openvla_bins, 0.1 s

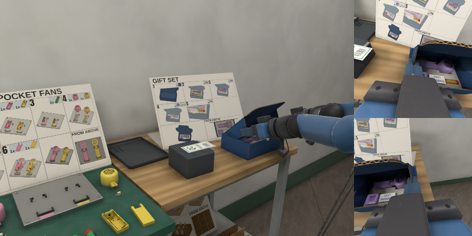R 413 18 1161, -56 14 82, 79 -19 58, 2. L 253 52 1047, -55 13 82, 81 -15 57, 4. Base. Camera 468, 2 -95 -31

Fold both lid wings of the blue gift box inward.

128 128 128 128 128 128 0 128 128 128 128 128 128 38 128 128 128
